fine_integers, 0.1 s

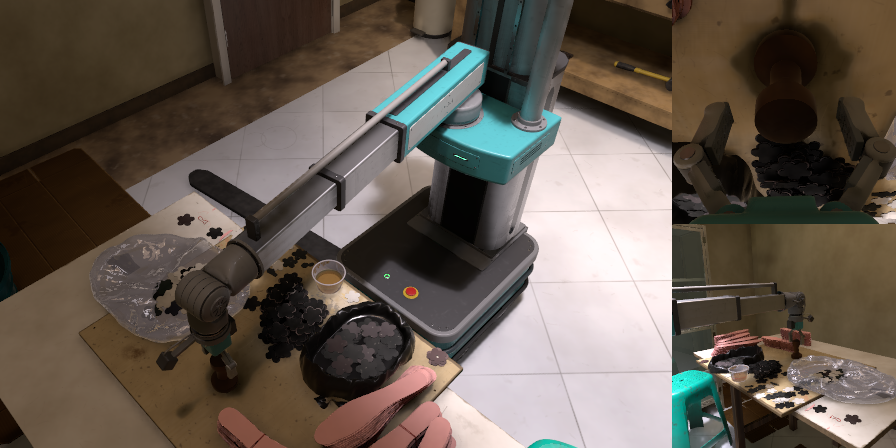R 918 122 72, 0 0 -100, 1 -100 0, 63. Camera 1201 710 1026, -51 -51 -70, -70 71 0
91804,12206,7229,-31386,-112,9,6325

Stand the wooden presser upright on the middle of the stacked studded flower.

91728,12209,6661,-31383,-111,7,6325
